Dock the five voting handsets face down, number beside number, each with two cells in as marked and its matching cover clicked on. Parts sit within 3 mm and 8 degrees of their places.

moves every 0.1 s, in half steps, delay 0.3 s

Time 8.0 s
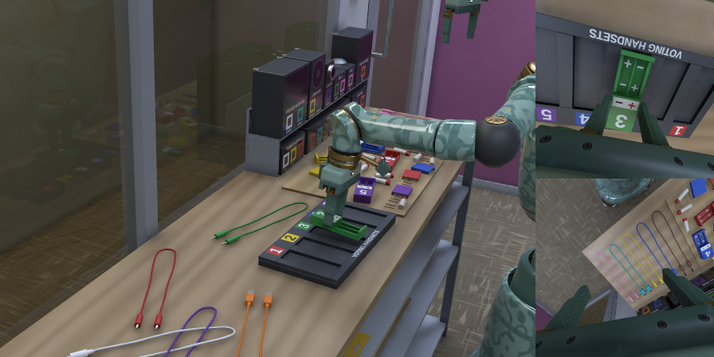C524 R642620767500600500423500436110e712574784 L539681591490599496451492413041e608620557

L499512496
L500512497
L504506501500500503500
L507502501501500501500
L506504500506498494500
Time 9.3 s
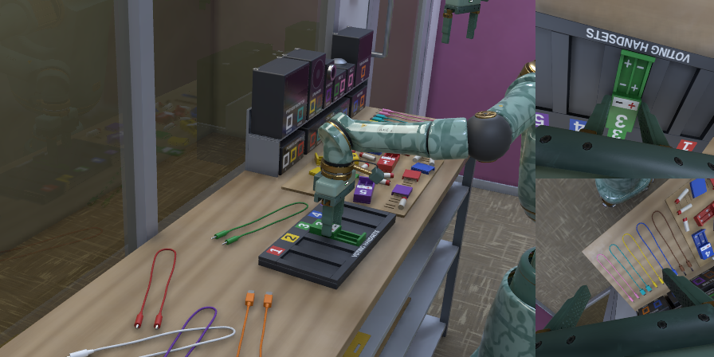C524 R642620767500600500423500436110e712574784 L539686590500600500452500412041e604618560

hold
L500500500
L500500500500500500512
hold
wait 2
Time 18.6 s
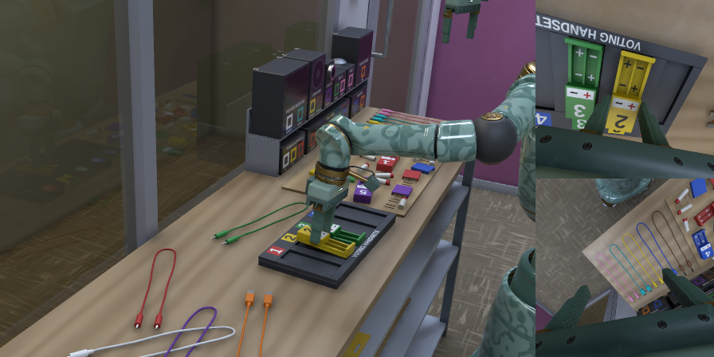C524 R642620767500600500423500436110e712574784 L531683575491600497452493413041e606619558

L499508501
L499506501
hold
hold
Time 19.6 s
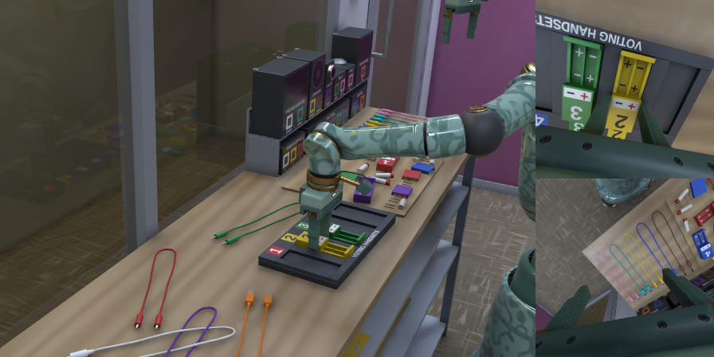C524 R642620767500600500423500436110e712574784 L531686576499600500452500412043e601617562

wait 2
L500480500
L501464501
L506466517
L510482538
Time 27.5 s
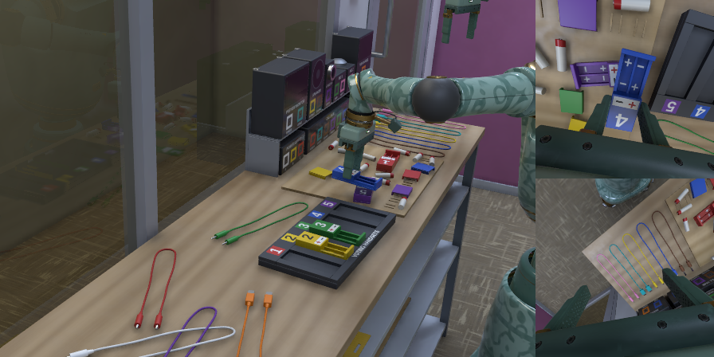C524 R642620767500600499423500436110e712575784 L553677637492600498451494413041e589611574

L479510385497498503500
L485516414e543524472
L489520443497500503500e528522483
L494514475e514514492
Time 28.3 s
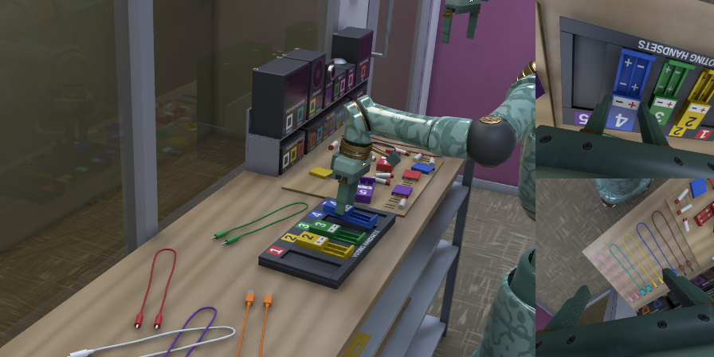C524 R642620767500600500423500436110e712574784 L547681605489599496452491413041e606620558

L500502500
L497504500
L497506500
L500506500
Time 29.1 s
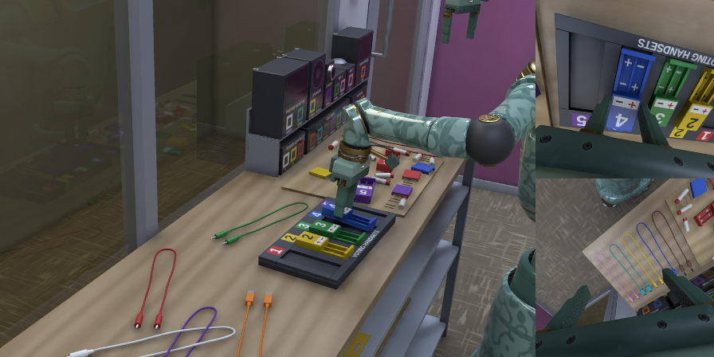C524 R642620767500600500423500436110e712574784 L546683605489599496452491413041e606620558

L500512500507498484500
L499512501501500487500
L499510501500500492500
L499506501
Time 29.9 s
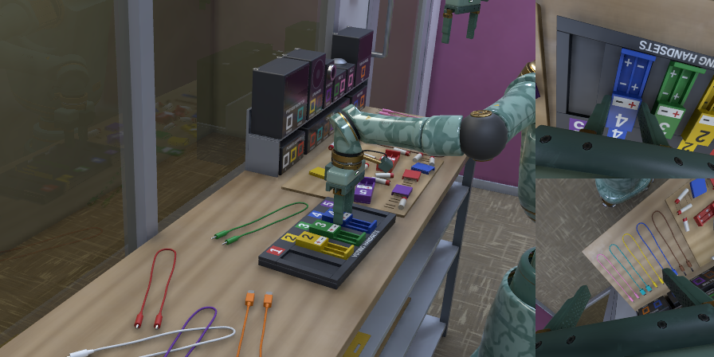C524 R642620767500600500423500436110e712574784 L546686604500600500452500412041e603619561

L500500500
L500498500500500500512
hold
hold
hold
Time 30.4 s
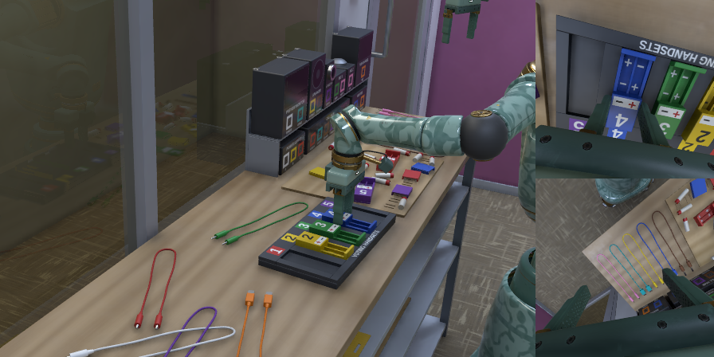C524 R642620767500600500423500436110e712574784 L546686605500600500452500412046e603619561

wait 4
L503500500
hold
hold
hold
L500480500
L503464503500502500500
L508466517500514500500
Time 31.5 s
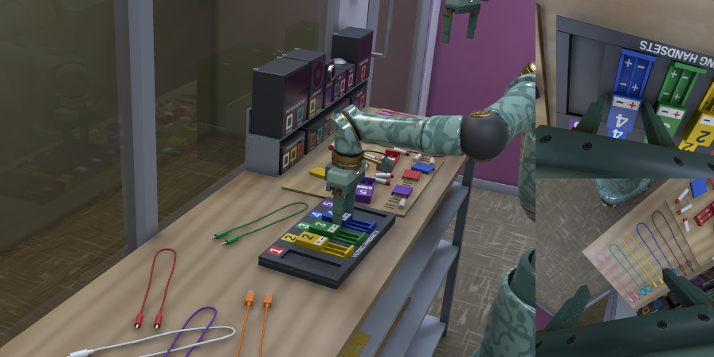C524 R642620767500600500423500436110e712574784 L546686605500600500452500412053e603619561

L515482535500532500500
L528492568500560500500
L539496596500582500500
L546498612501596499500
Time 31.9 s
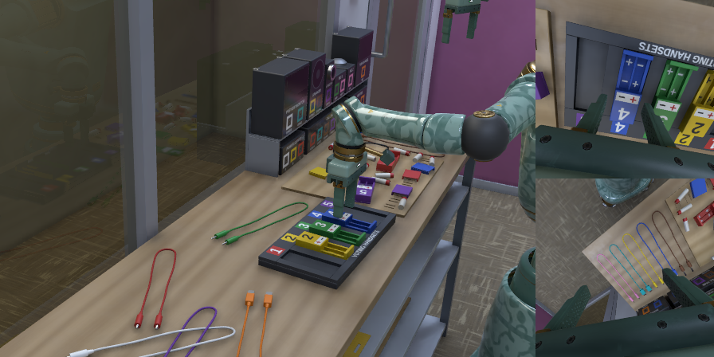C524 R642620767500600500423500436110e712574784 L547681607500600500446500416053e603618561

L548500616501600499500
L548500613501598499500
L545502605503592500500e446470562
L535508581503572500500
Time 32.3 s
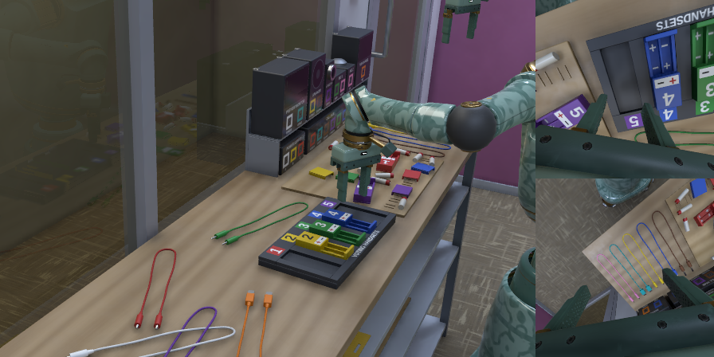C524 R642620767500600500423500436110e712574784 L556680627500600500408500460053e594614568

L522512554503548500500
L511512525501522499500
L503504508500508500500
hold
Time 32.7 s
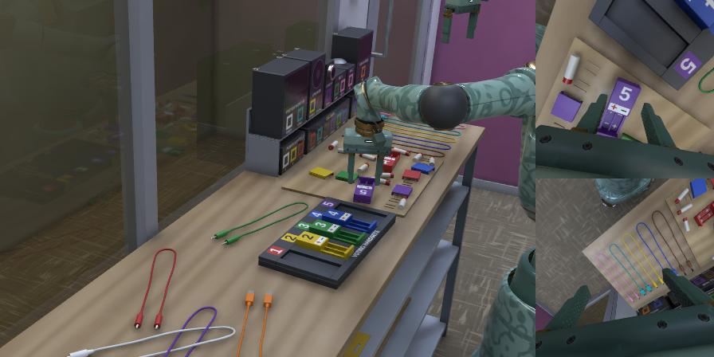C524 R642620767500600500423500436110e712574784 L564682647500600500402500521053e585609579

hold
L500510497
L499522496
L499524496
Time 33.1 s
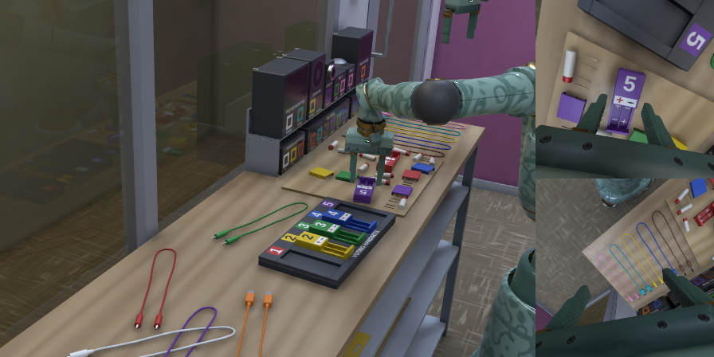C524 R642620767500600500423500436110e712574784 L565683648500600500403500524053e584609581

L499518499
L500510500
L500506500
hold
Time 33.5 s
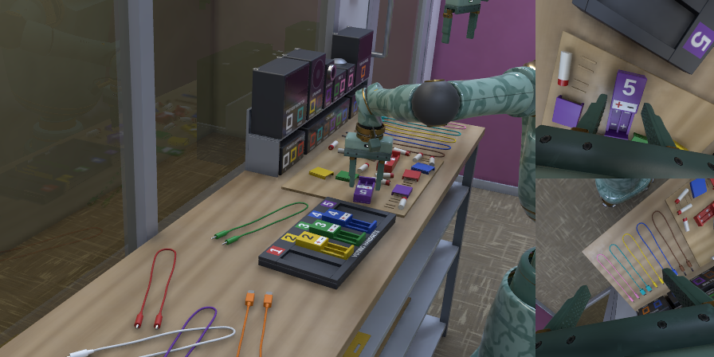C524 R642620767500600500423500436110e712574784 L564687647500600500403500524053e584610581

hold
L501500499500500500481
hold
hold
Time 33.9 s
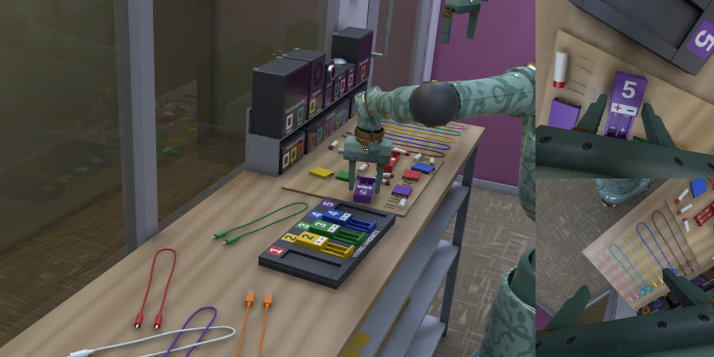C524 R642620767500600500423500436110e712574784 L564688647500600500403500524053e584610581

hold
L500500500500500500492
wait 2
L501484499
L501468499
L501458501
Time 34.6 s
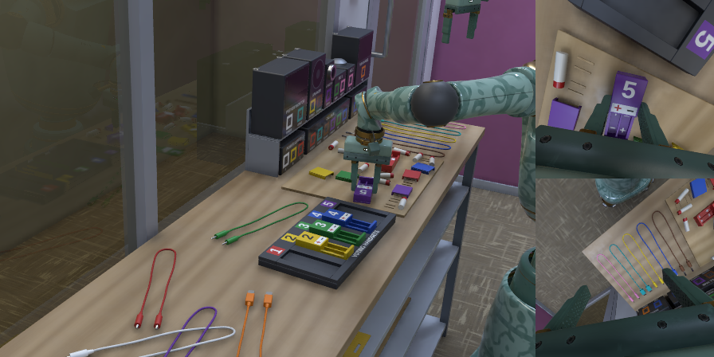C524 R642620767500600500423500436110e712574784 L564688647500600500403500524041e584610581

L500460500500502500500
L499466493500512500500
L496476484499528499500
L493486470499552499500
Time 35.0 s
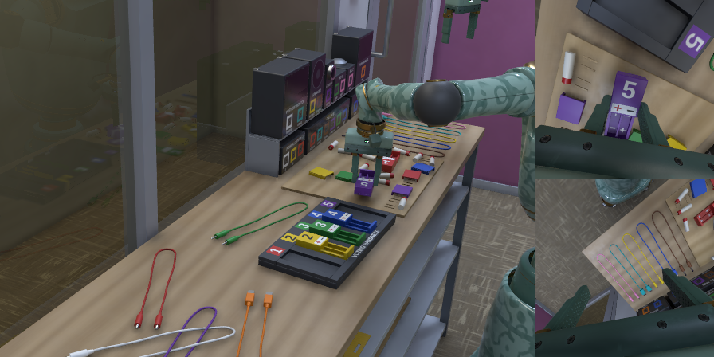C524 R642620767500600500423500436110e712574784 L564680647500600500403500526041e585609580

L489492460496572499500
L489498452494586500500
L486498449494592500500
L485500448494594500500
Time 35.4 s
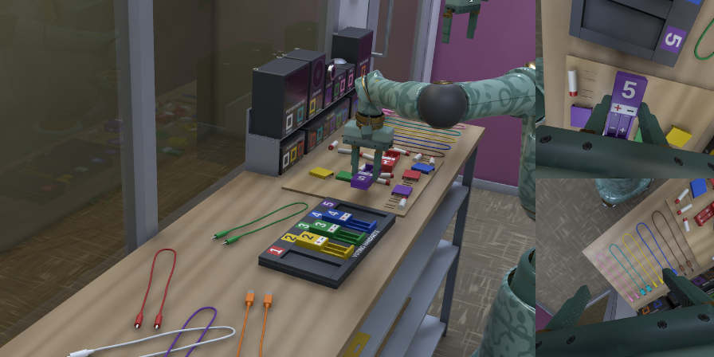C524 R642620767500600500423500436110e712574784 L562677641501600498421502562041e588610576

L485498448494594503500
L483500449494594503500
L485500450496592504500
L485504453496590504500
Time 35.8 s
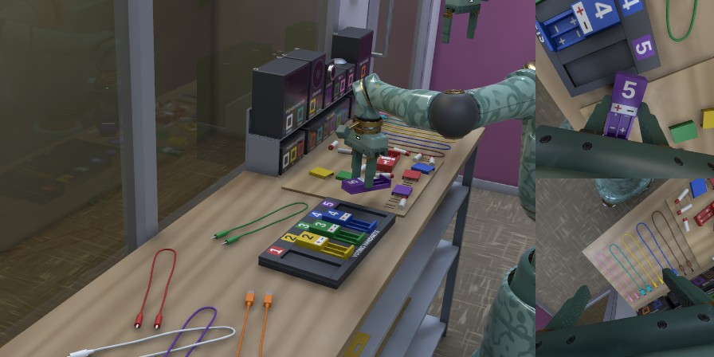C524 R642620767500600500423500436110e712574784 L559677631498600495469504595041e593613570

L486506458497582506500e535518473
L490514467497562503500e528516480
L493520479499540501500e518514487
L496514490499520501500
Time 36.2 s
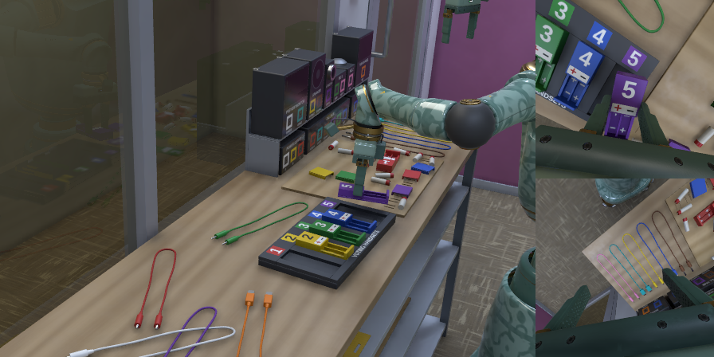C524 R642620767500600500423500436110e712574784 L556678622491600495531508595041e599615563

hold
hold
hold
L503506500
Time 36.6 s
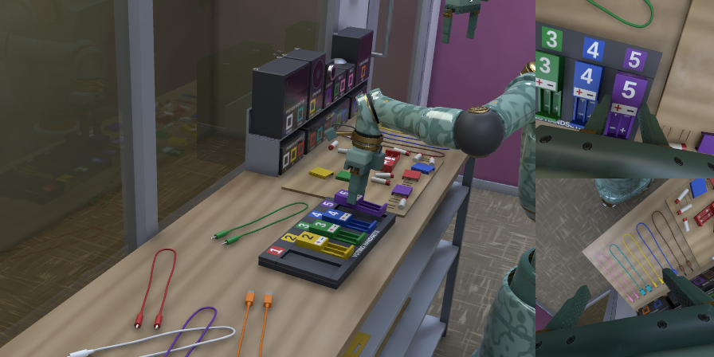C524 R642620767500600500423500436110e712574784 L555681619490599496548509587041e601617562

L504514499
L507512499
L508506500501502499500
L504504501507500493500
L501508501511498489500
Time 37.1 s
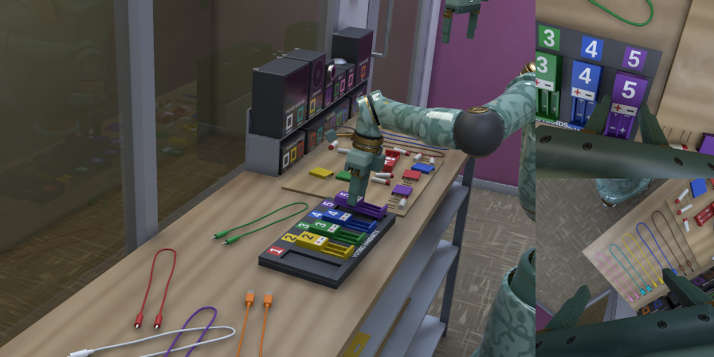C524 R642620767500600500423500436110e712574784 L555683619490599495548509587041e601617562

L501512501509498486500
L501512501504498487500
L500510500500500492500
L499506501
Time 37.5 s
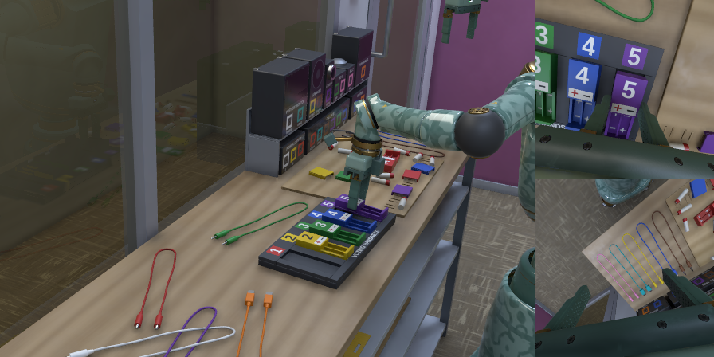C524 R642620767500600500423500436110e711574784 L555685618496600500549502587041e601617562

hold
L501502501
L501502501501500499500
hold
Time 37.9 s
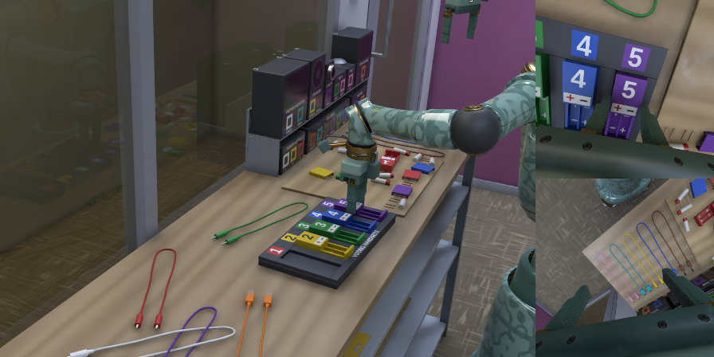C524 R642620767500600500423500436110e712574784 L555686619500600500549500587041e600617563

hold
L501500501
L501500501501500499512
hold
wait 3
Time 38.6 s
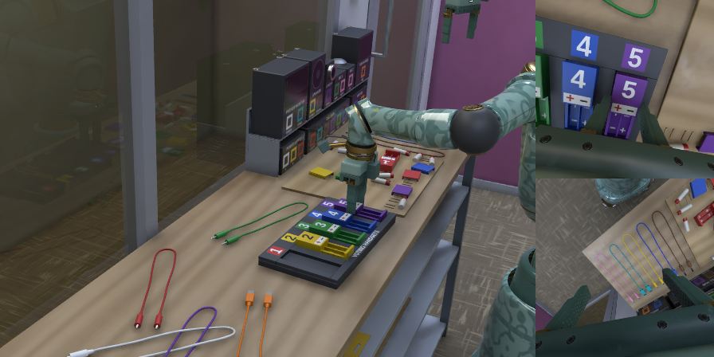C524 R642620767500600500423500436110e712574784 L555687619500600500549500587053e600617563

hold
L501480499
L501462501
L506466514500508500500
L513482533500518500500
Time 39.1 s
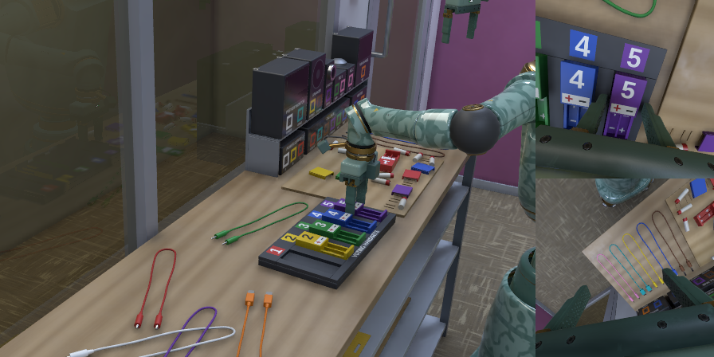C524 R642620767500600500423500436110e712574784 L555685619500600500549499587053e600617563

L525492562500534500500
L537496591500546500497
L545498608500556500500
L548498616500560500500e435468576
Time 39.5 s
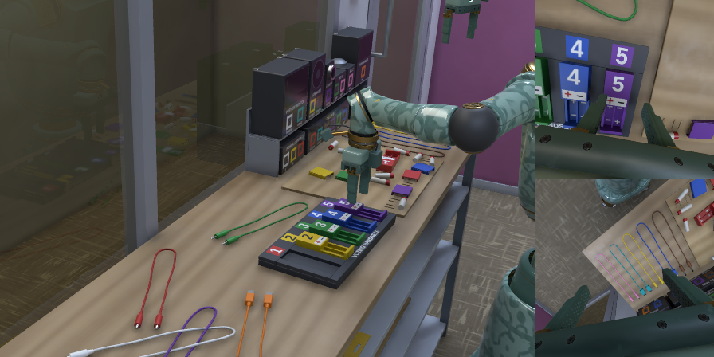C524 R642620767500600500423500436110e712574784 L558681626500600501560499580053e597615565

L548498619501562499500e436468586
L546498618503562500500e440468599
L548498619503562500500
L546498618501562501500
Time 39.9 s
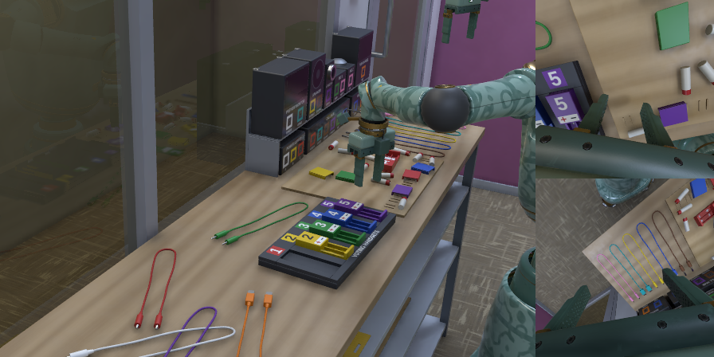C524 R642620767500600500423500436110e712574784 L569680652500600500590500544050e584609580

L548498619501562499500
L546498620501562499500
L544500615503560500500e481496617
L539504602503554500500e491498607
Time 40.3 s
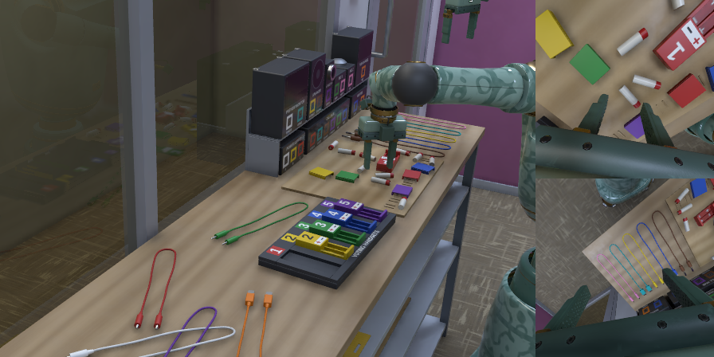C524 R642620767500600500423500436110e712574784 L577680673500600499600500507050e575605604

L531508576503540500500e497506579
L518512550503526500500
L507508521501512501500
L501502507
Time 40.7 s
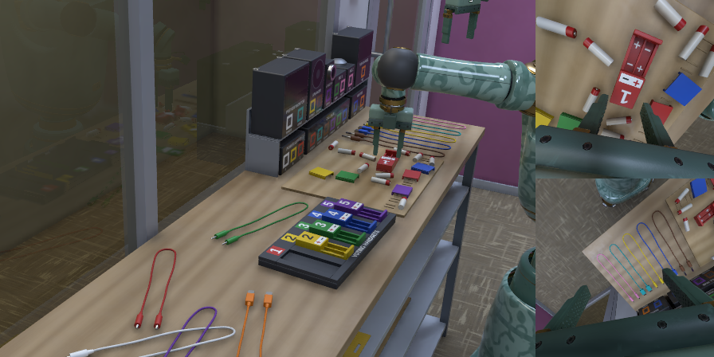C524 R642620767500600500423500436110e711574784 L586681694500600500595500469050e572605626

hold
hold
L499510499
L497522500
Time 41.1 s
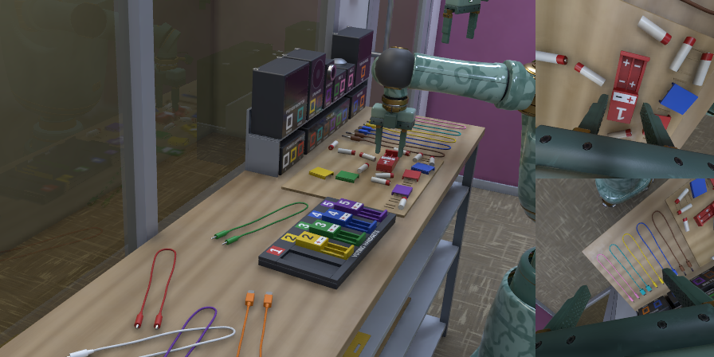C524 R642620767500600500423500436110e712574784 L587683697500600500593500464050e572606629

L499524501
L500518500
L501512499501500499500
hold
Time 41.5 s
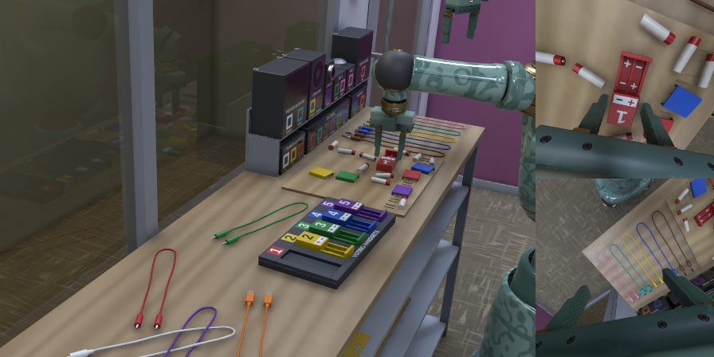C524 R642620767500600500423500436110e712574784 L586686697500600500593500464050e572608630

L500502500500500500500
hold
L500500500500500500484
hold
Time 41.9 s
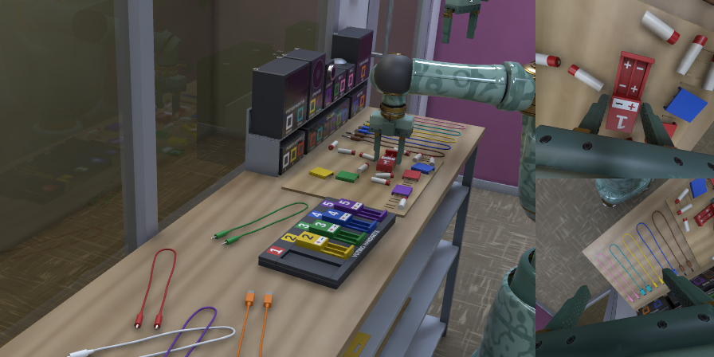C524 R642620767500600500423500436110e712574784 L587688697500600500593500464050e572609629

hold
hold
hold
L501498499500500500492
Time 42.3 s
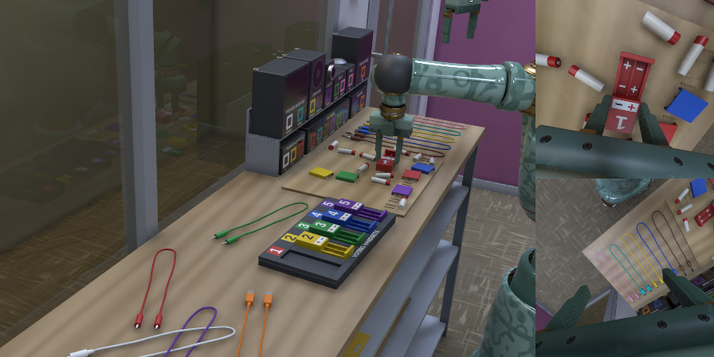C524 R642620767500600500423500436110e712574784 L587688697501600500593500464041e572610630

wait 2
L500476500
L500454497500498500500
L494450486500488500500
L489464469500472500500
L476476445499446499500
L466486421497426497500
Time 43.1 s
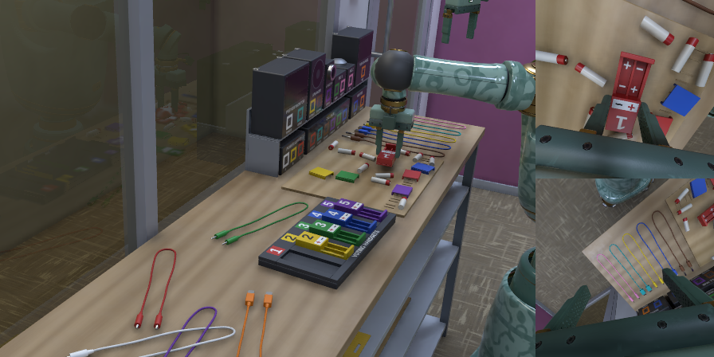C524 R642620767500600500423500436110e712574784 L586681696500600501594500467041e572606627

L459492408497412497500e512482410
L458496404497408497500
L458498404497406497500
L459500402497406497500
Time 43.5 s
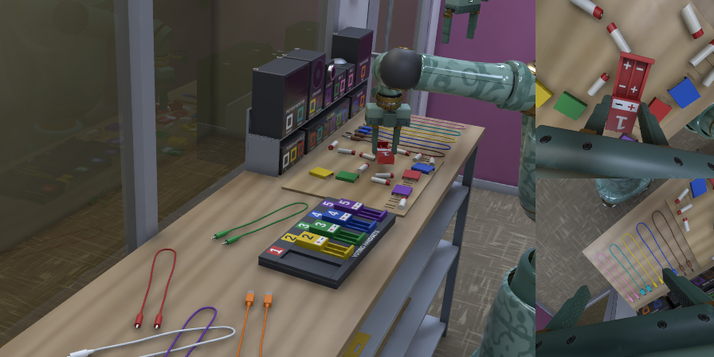C524 R642620767500600499423500436110e712574784 L579678682502600500599498515041e573602612

L456500402497406497500
L458500404499408499500
L456500402499406499500
L456500402499406499500
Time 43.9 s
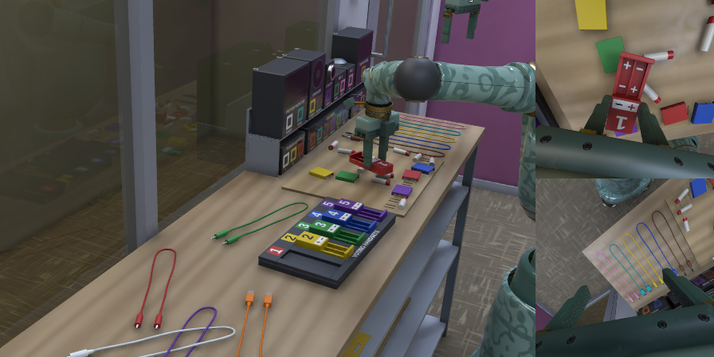C524 R642620767500600499423500436110e712574784 L570678662504600502567496574041e579604591

L456502402500406497500
L454500402500406497500
L454500402499406499500
L454500402499406499500
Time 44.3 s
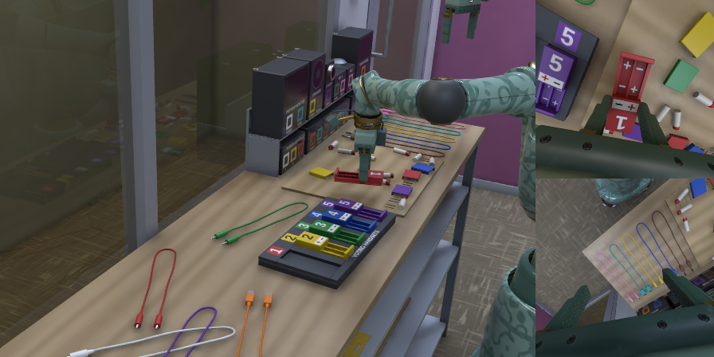C524 R642620767500600499423500436110e712574784 L561678642503600505507495600041e589610574

L454500402500406500500
L452498401500404500500
L452498401499406501500
L454500402499406501500e533520479
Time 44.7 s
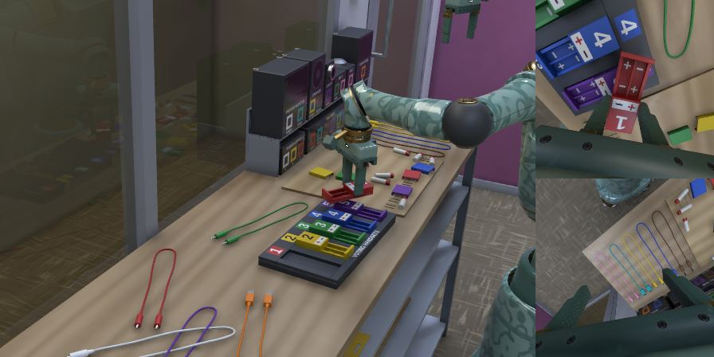C524 R642620767500600499423500436110e712574784 L550678619501600508436495576041e599616564

L452500401500406503500e524520485
L452500401500406503500e517512489
L454498399500406503500e509504494
L454498399499406501500e501498499
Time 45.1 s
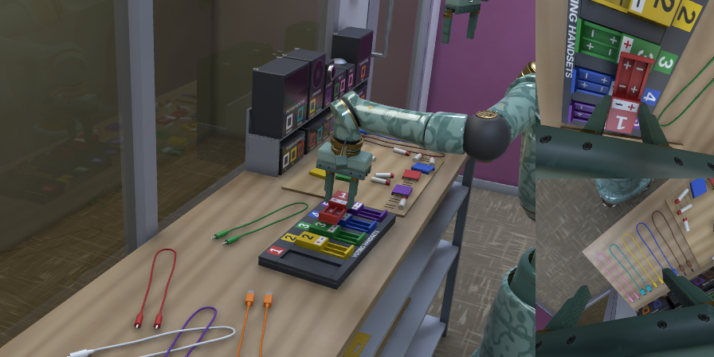C524 R642620767500600500423500436110e712574784 L541678602496600507404494527041e605620559

L454498399499406501500e493494504
L454500399497406503500
L455502404499410504500
L459506411497418503500
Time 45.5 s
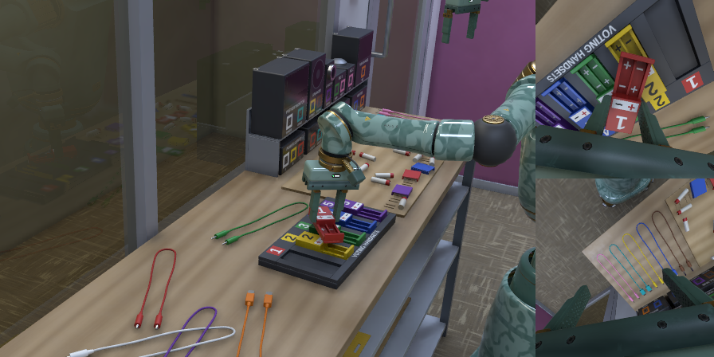C524 R642620767500600500423500436110e712575784 L532678581492600503408494461041e606620558

L469514435497438503500
L479518459497460503500
L490514479497482503500
L496504493499494501500
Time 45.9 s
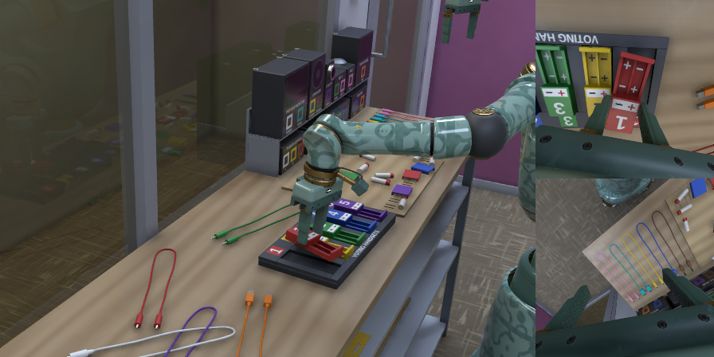C524 R642620767500600500423500436110e712575784 L524680564490600498444493417041e601617562

hold
hold
L504500501
L508502500
